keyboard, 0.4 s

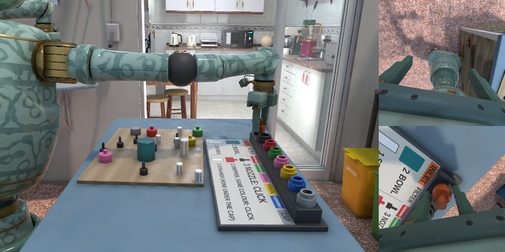R 235 313 1018, 0 100 1, 63 -1 77, 43. L -574 154 1344, 0 100 0, 95 0 -32, 110. Base. Camera 384, 0 30 96, 100 -1 0

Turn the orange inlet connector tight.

R> s1 q14
